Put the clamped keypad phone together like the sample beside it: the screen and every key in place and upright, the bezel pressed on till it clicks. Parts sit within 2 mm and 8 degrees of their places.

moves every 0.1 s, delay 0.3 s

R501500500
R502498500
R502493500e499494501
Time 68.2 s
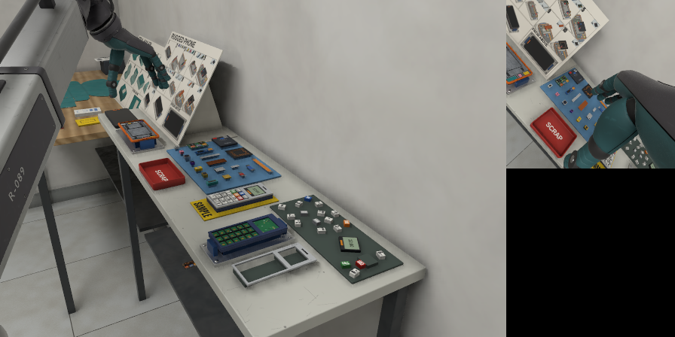C525 R435564483500600500571501571093t515490622i521603619m504605623r487605619l472601598e420522438

R501487500e499487501
R501482500e499482501
R502478500e500478500
R502475499e500476501
R501475499e500476500
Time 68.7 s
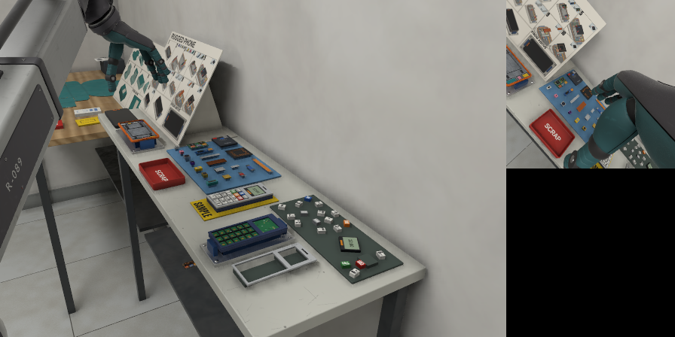C525 R435559483500600500571501571093t515490622i521603619m504605623r487605619l472601598e419519438

R501477500e499477501
R502477501e499477501
R502480500e500480501
R502479500e500480501
R501479500e499479501
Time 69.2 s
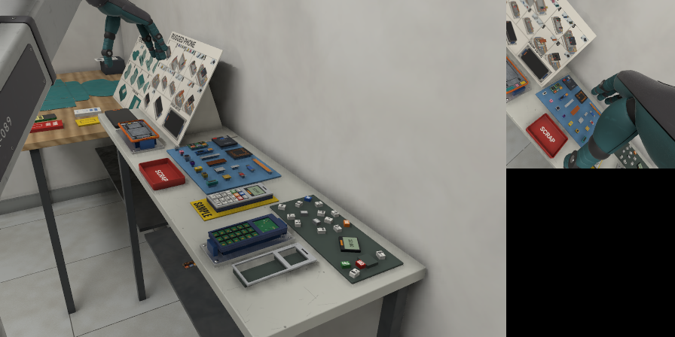C525 R435546483500600499571501571093t515490622i521603619m504605623r487605619l472601598e419506438

R501478500e499479501
R502480500e499480501
R502480500e499480501
R502479500e499479501
R501479500e499479501
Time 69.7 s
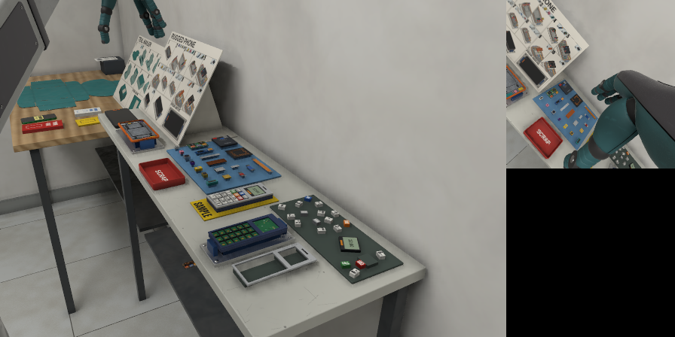C525 R435534483500600499571501571093t515490622i521603619m504605623r487605619l472601598e419494438

R501482500e499481500
R502486500e500486501
R502492499
R502498499
hold
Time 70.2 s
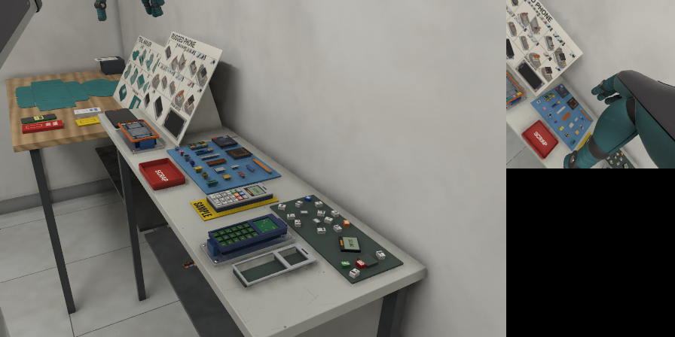C525 R435523483500600500571501571093t515490622i521603619m504605623r487605619l472601598e419483438

hold
hold
B499500500
B490500500
B475500500
B464500500
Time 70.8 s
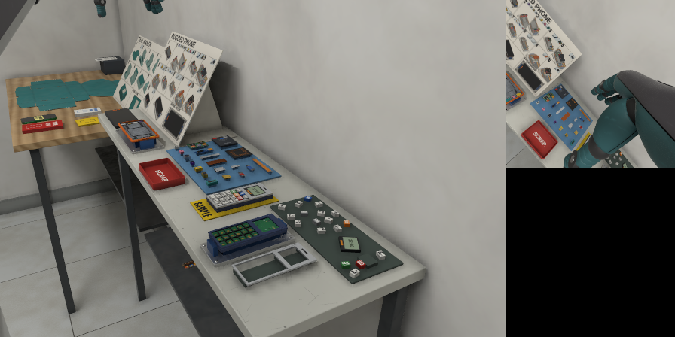C525 R435522483500600499571501571093t515490622i521603619m504605623r487605619l472601598e420481438

B461500500
B467500500
B482500500
hold
hold
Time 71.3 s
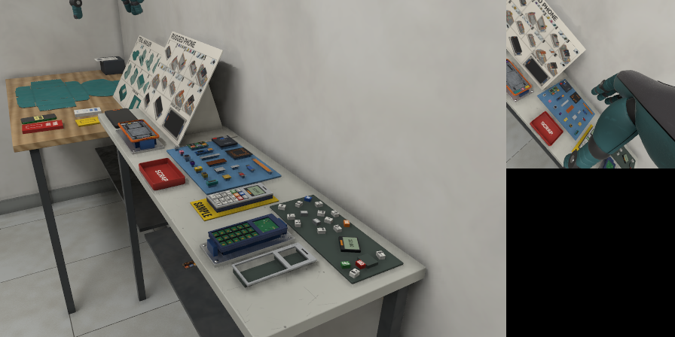C525 R425522473500600500571500571093t515490622i521603619m504605623r487605619l472601598e409481428

hold
hold
R501499499
Ri499500500m500491501r500497501
Ri497500500m500472498r500478503l501490505
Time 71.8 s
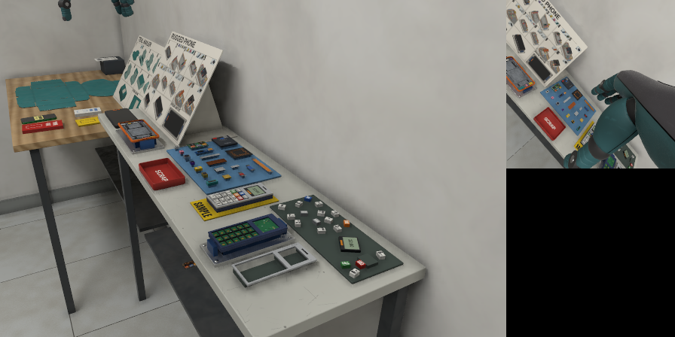C525 R422523471500600499571501571093t515490622i521603619m504605623r487605619l472601598e407481425

Ri495500500m501446483r501449493l503466506
Rm502443468r503434467l507442491
Ri497500500m502459467r503450460l508444473
Rr502474465l505464470
Rm501494490r501493484l504485477
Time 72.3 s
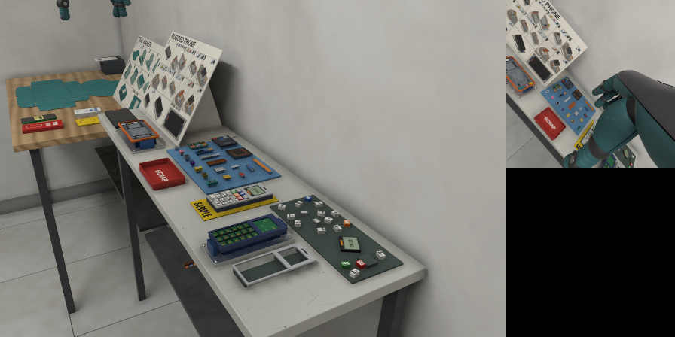C525 R422523470500600499571501571085t515490622i519603619m504577621r487583622l472591604e407481425

Rr501498494
R504501498t500503500i500498501r501499497l503498494
R513505494t500506500i500495502m500500499
R525510489500501500500t500509500i500492502
R536516483500504500500t500510500i500490503r500500499
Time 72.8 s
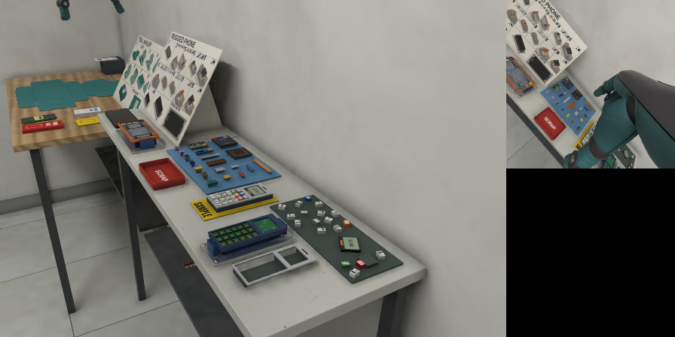C525 R422522470500600499571501571065t515490622i516603619m506536588r491532580l480533573e407481425

R543520479500507500500t500510498i499490500
R547522477500509500500t500511491i499492496
R550523477500509500500t500511488i500492491
R551524477500508500500t501509487i501491486
R550524476500508500500t500505492i501490487
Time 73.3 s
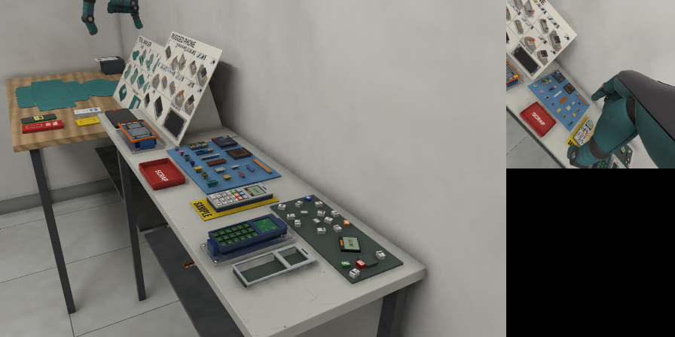C525 R437529463500600500575501566047t515502622i516592622m506536587r491531578l482532570e418487418

R549525476500509499500t501506495i501496493
R550525476499509499500t501506497i501496496
R550525476499509499500t500505499i500498500r500500499
R549526476500509499500t500501500i500501500
R549527477500508500500t500501500i500499500
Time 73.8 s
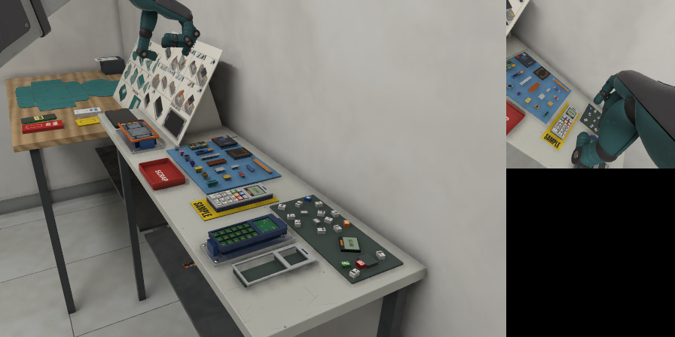C525 R464543450499600500585501553027t516515607i516578606m506536587r491531578l482532570e438499409

R549527477500508500500
R548529477500509499500
R547530478500509499500
R547530478500508499500
R546532478500508499500
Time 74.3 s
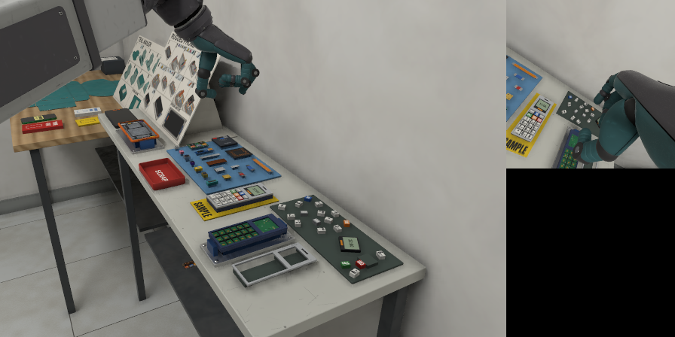C525 R491558437499600500592501539022t516520606i516577606m506536587r492531578l482532570e458512401

R545534478500509499500
R544535479500509499500
R542538481500508500500
R540540482500508500500
R538543483500509499500
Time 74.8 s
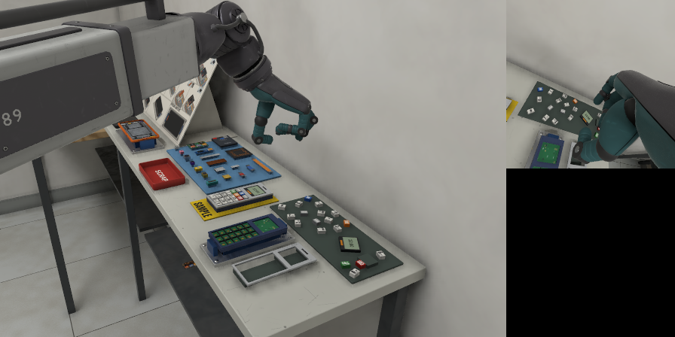C525 R517576425499600500597501523021t517520606i517577605m506536587r492531578l482532570e477527394

R534544484500509499500
R526542488500508499500
R517537493500508499500
R510527497500509499500
R505517499499508500500
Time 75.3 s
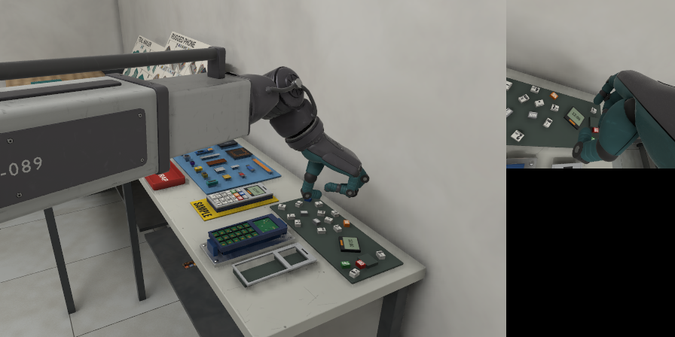C525 R538599415499600501600501507021t517520606i517577605m506536587r492531578l482532570e495546390

R501509499499504500500
R501502500
hold
hold
hold
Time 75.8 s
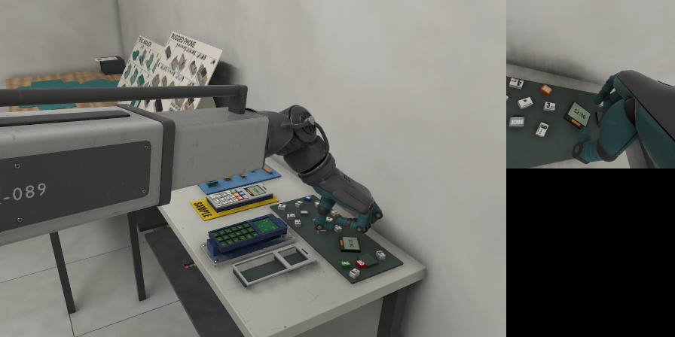C525 R543612413500600500600500493021t517520606i517577605m506536587r492531578l482532570e499557393

hold
R501500500
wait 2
R503507501
R506513503
R506516504
R505516503501501500500
R504512501
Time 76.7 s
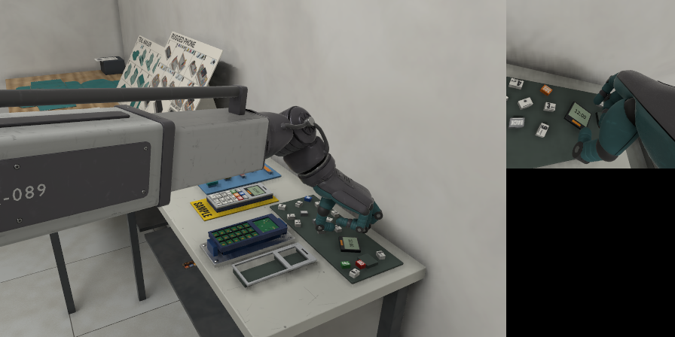C525 R543613413500600500600500493021t517520606i517577605m506536587r492531578l482532570e499558393

R502507500500500500500
R500504500
hold
hold
hold
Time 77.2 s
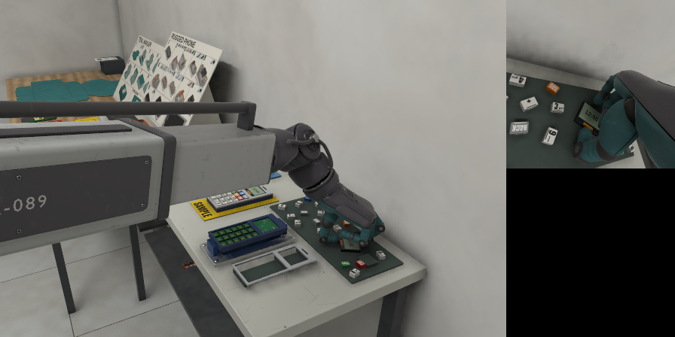C525 R546620414500600501600500492021t517520606i517577605m506536587r492531578l482532570e501564395

Rt500502499i500496500
Rt500503498i500495500
Rt501503498i501495500
Rt501504499i501495500
Rt501504500i501495500
Rt500504500
R501500500t500501500i500498499
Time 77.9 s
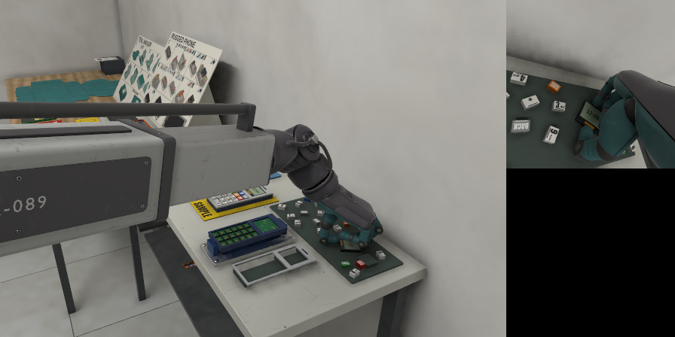C525 R545621414500600500600500493016t517523604i517572605m506536587r492531578l482532570e501564395

Rt500504499i500496498m500499497r500499497l501500498
Rt500506498i501493497m500498496r500499496l502499496
Rm500498496r500499496
Rt501508497i501493498m500498496r500499496l502499496
Rm500498496r500499496l501499496
Rm500499496r500499496l501499496
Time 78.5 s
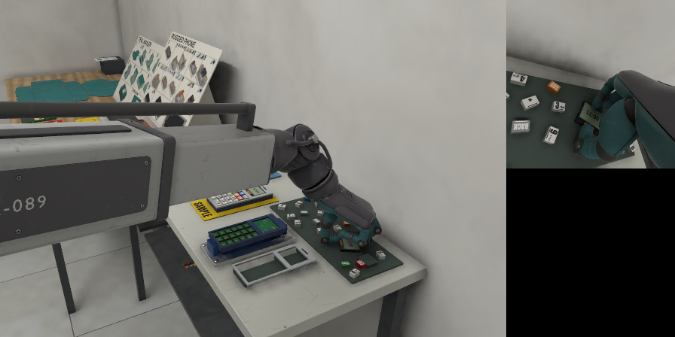C525 R545620414500600500600500493012t517524605i518568605m506535584r492530576l483531568e501564395

Rm500499496r500499496l501499496
R501499500t500507497m500499496r500499496l501500497
R501495500m500499496r500499496
R497488500500497500500m500499496r500499496l501501498
R491478501500492501500m500499496r500499496l500501498
